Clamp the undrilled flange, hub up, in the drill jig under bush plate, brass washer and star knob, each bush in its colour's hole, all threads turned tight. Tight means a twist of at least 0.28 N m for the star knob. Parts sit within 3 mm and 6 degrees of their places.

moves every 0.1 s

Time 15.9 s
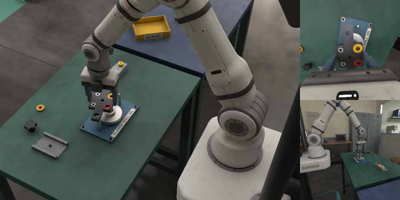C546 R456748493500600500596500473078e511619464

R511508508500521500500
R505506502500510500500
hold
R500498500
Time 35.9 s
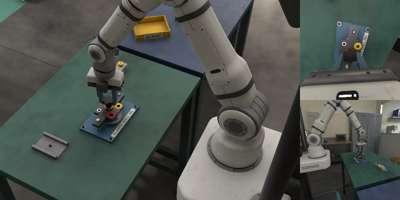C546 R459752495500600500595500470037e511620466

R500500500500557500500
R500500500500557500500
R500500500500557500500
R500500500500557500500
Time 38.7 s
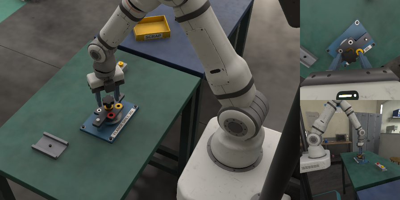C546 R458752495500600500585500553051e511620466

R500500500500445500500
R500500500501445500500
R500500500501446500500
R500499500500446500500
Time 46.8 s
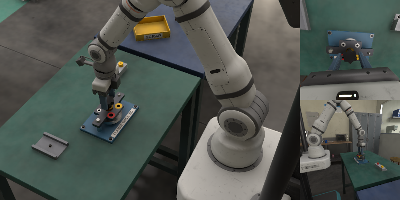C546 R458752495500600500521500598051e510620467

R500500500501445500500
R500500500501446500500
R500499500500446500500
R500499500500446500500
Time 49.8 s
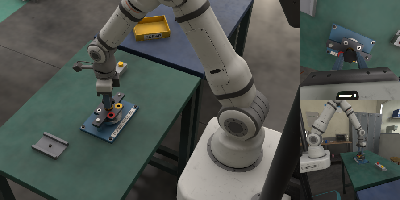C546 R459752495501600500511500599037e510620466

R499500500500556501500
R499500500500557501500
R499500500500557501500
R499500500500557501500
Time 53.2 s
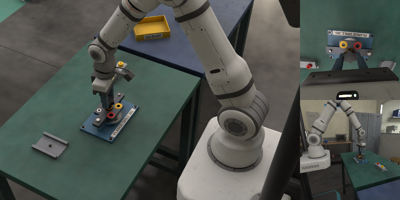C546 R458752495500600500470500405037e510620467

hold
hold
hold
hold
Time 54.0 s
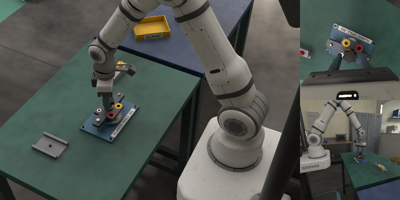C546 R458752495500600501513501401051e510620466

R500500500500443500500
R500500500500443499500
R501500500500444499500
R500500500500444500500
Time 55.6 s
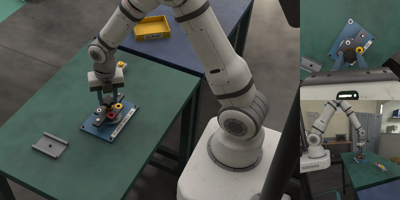C546 R459752495500600500598500522037e510620467

R500499500500512500500
R500499500500532500500
R500499500500535500500
R500499500500519500500
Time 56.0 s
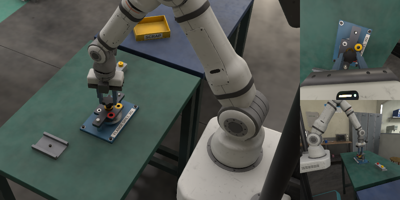C546 R459752495500600500599500485037e510620467

hold
R500499500500501500500
hold
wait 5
R500498500500522500500
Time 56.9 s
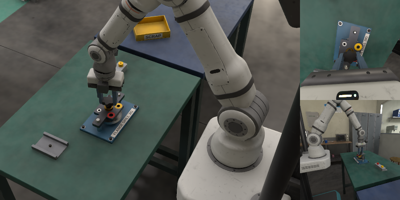C546 R459752495500600500599500484037e510620467

R500499500500540500500
R500498500500530500500
R500498500500512500500
hold
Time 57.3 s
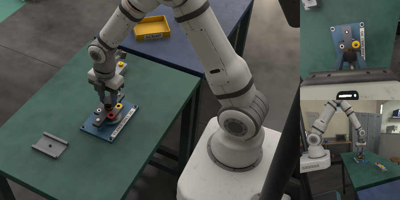C546 R459752495501600500586500450037e510620466

hold
R500498500500509501500
R500498500500515501500
R500498500500513501500
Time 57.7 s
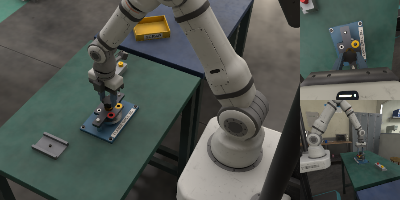C546 R459752495501600500582500442037e510620467

R499498500500508500500
hold
hold
R499498500500503501513
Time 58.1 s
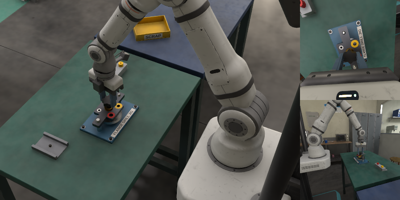C546 R459752495501600500579499439037e510620467

hold
hold
hold
R501499500500501500500
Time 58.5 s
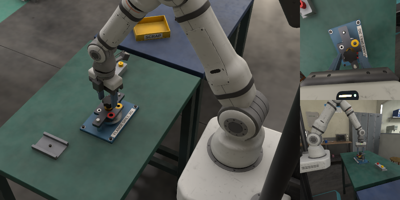C546 R458752495500600500578500437050e510620466

R501491500
R501482501500500500485
R501477509500503500500
R502478519500506500500
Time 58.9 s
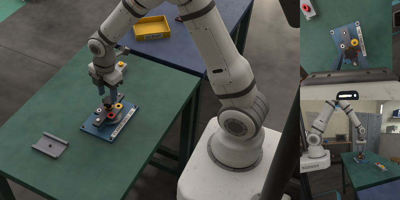C546 R459746496500600500576500435041e514618465

R503489534500509500500
R505502546500512500500
R505512552500513500500
R505516553500513500500
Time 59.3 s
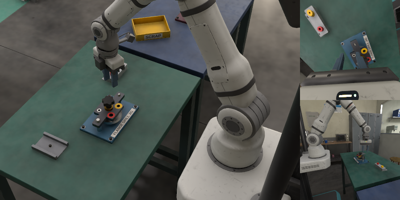C546 R460745514500600500565500424035e514621474

R505516552500513500500
R505516553501513500500
R504517553501513500500
R504517552501513500500
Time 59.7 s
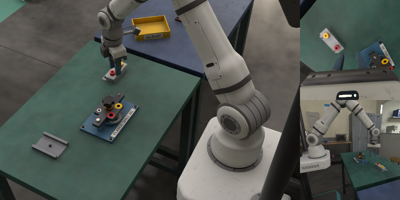C546 R462752537500600500549500413035e511630488

R505516551500513500500
R505515548500512500500
R504512538501509500500
R502507525501505500500
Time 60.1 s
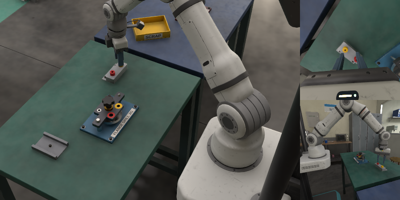C546 R464759557500600500533499406035e510640500

R501503512501502500500
hold
hold
hold
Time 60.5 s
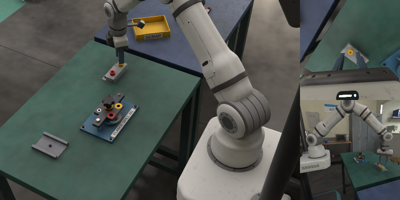C546 R464760560500600500531500405035e510642502

R501504499
R501509499
R501512499
R500511500
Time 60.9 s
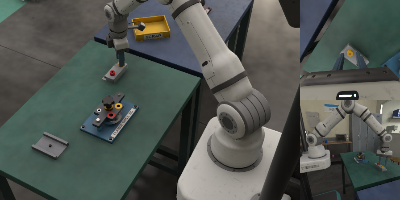C546 R465763559500600500532500405035e509643503

R500510500
R500508500
R500504500
R500501500
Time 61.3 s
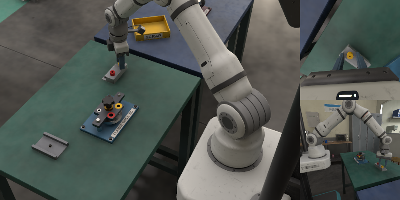C546 R465766560500600500532500405035e508645504

R500500500500500500465
hold
hold
hold
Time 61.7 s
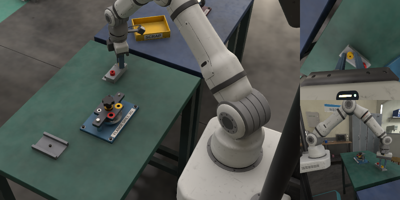C546 R465766560500600500532500405021e508645504

hold
hold
hold
hold
R500492500
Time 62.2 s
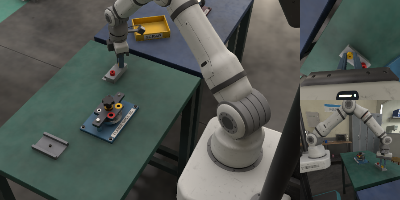C546 R465766560501600500532500405018e508645504

R500484500
R501477498
R501474493
R501471480
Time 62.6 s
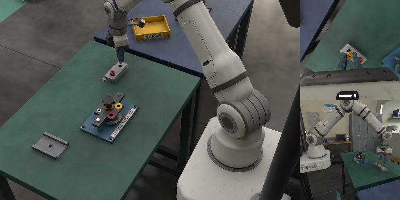C546 R465756558500600500532500405018e511640501

R502471465
R504477454
R504484449
R504488447
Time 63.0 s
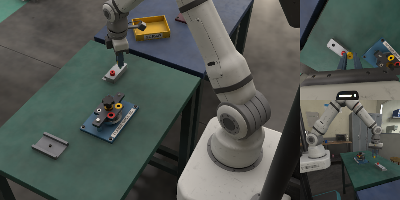C546 R466748541500600501532501405018e514628488

R504488446
R504488446
R503489446
R503492447
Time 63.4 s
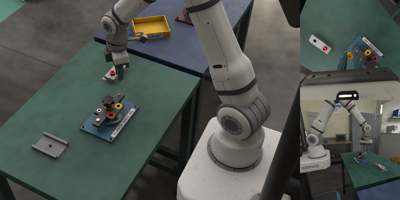C546 R468742515500600501532501405018e519618474

R502497448
R499509457
R497520469
R496523483
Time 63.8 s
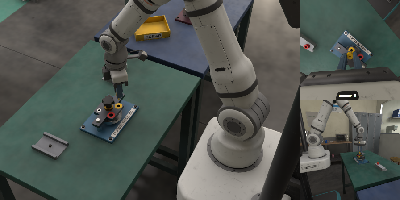C546 R467747498501600501532500405018e519616466

R497518493
R498510498
hold
hold
hold
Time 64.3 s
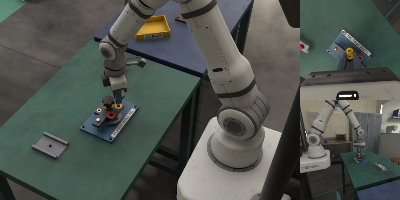C546 R466751497501600500532500405018e515618467

R500502501
R500505501
R500507501
R500508500
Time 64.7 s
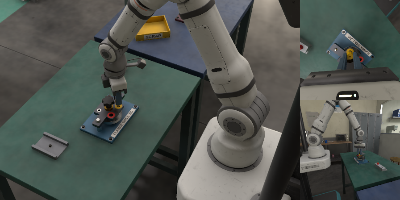C546 R466754497500600500532500405018e514619468

R500509500
R500510500
R500509500
R500507500
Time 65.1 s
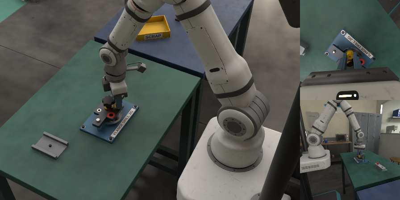C546 R466758497501600500532500405018e511621470

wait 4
R500501500
hold
hold
R500501500500500500510
hold
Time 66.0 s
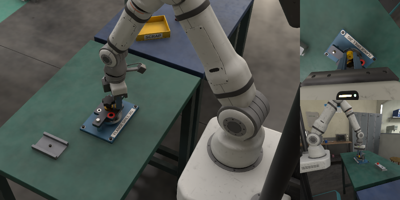C546 R466758497501600500532500405020e511621470

hold
hold
R500495500
R500486500
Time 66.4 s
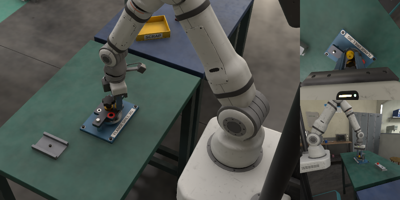C546 R466757497501600500532500405028e511621470

R500474500
R501462500
R500462505500497500507
R498474514500492500500
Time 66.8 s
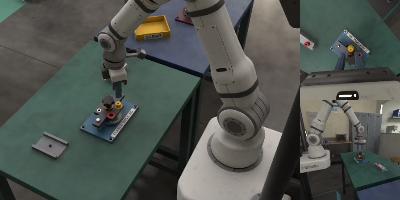C546 R466742499500600501535501406028e519615465

R495492525499487500500
R493506533500483500500
R494514537500481500500
R493516537500481500500
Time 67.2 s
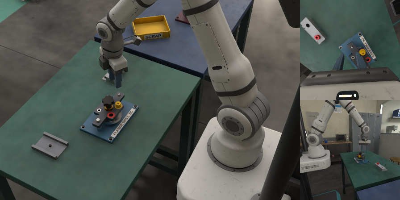C546 R464745513500600500557500418035e517618472

R493516538500481500500
R493515538501481500500
R494515537501481500500
R494515537501481500500
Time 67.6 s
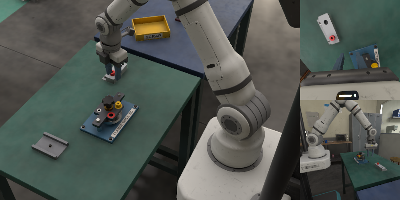C546 R461751527500600500576500434035e511627483

R493516537500481500500
R493516537500481500500
R494514534500483500500
R495511527501488500500
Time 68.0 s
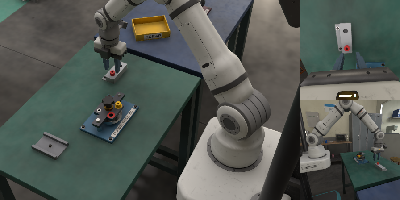C546 R458759544501600499591499459035e507636493

R497507517501493501500
hold
R500500501
hold
hold
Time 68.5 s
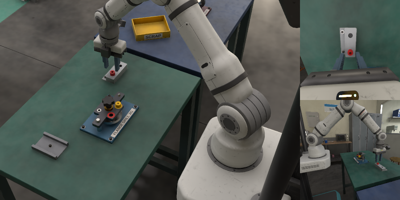C546 R457760547500600500593500463035e506639496

R500504500
R500509499
R500512499
R500511500
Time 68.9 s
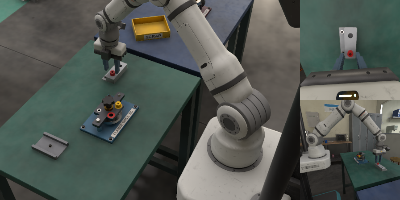C546 R457763547500600500593500463035e505641497

R500509500
R500507500
R500504500
hold
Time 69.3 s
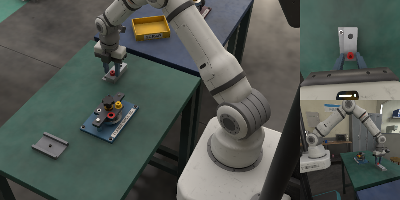C546 R457766547500600500593500463035e504642498

hold
R500500500500500499465
hold
R500500500500500500500
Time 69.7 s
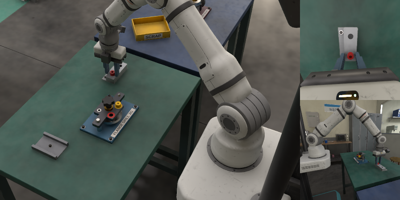C546 R457767547501600500593499463027e504643498

hold
hold
hold
hold
hold
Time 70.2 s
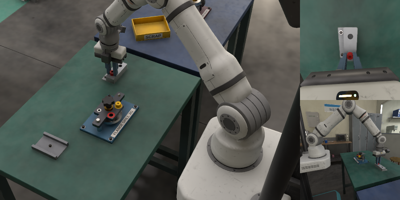C546 R457766547501600500593499463017e504643498

R500492500
R500483499
R500475498500498500500
R500471495500495500500
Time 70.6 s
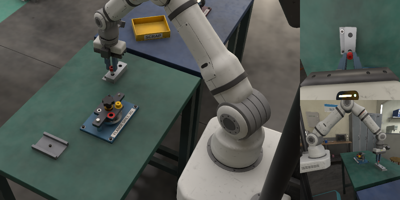C546 R457759546500600500594500465017e506639496

R501465483500491500500
R503463469500487500500
R504470456500484500500
R504481448500483500500
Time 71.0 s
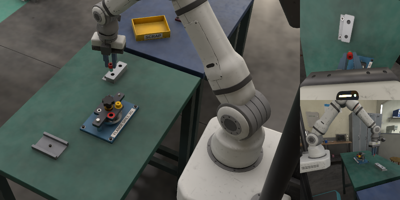C546 R458745532500600501599500484017e511628485

R503487445499483500500
R504488444499484499500
R505489445499484500500
R504489445500484500500
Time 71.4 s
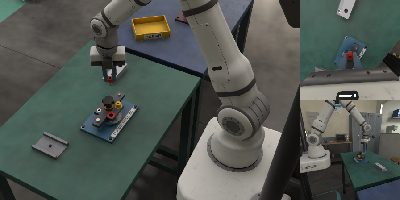C546 R460740508500600501600500509017e516618471

R504489445500484500500
R504490447499484500500
R503498456499488500500
R502508468499494499500
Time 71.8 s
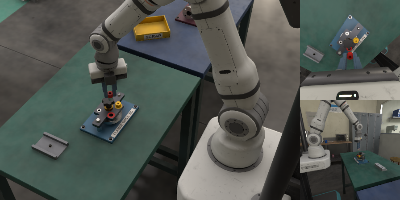C546 R462738487500600501596500528017e521613459

R499522485499498499500
R498532499500499500500
R498530505
R499521505
